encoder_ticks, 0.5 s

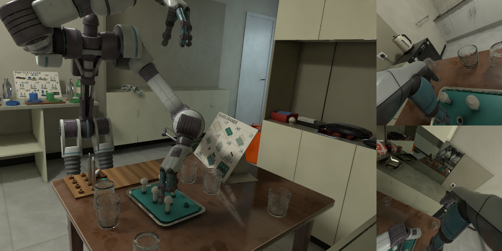R joints 107 13 -63 96 57 -109 70, 683 123 621, 0 0 -100, 100 0 0, 119, tips 21 -14 152, 30 130 154, 6 130 155. L joints 46 30 -36 92 53 -64 -18, 728 107 103, 3 -3 -100, -66 75 -4, 71, tips 21 2 155, 26 -121 156, 7 -58 114. Torso joints 537. Base. Camera 1494 -330 572, -81 53 -24, 53 85 7
3265,2195,1326,3145,2699,813,2845,119,21,-14,152,30,130,154,6,130,155,2571,2385,1640,3096,2651,1315,1847,71,21,2,155,26,-121,156,7,-58,114,537,0,0,2048

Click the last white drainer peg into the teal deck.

3265,2195,1326,3145,2699,813,2845,119,21,-14,152,30,130,154,6,130,155,2571,2386,1641,3098,2651,1313,1849,83,21,9,153,21,-124,154,8,-55,94,537,0,0,2048
